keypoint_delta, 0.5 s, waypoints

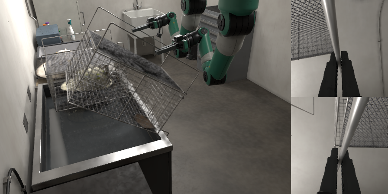R -90 383 1499, -92 16 -35, 34 -4 -94, 6. L 38 399 1135, -91 17 -37, 37 -6 -93, 6. Base. Camera 1686, -3 49 87, 100 6 0

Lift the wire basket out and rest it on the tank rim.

R501499503503498489500499499 L507503506501499498504498488 B500500500
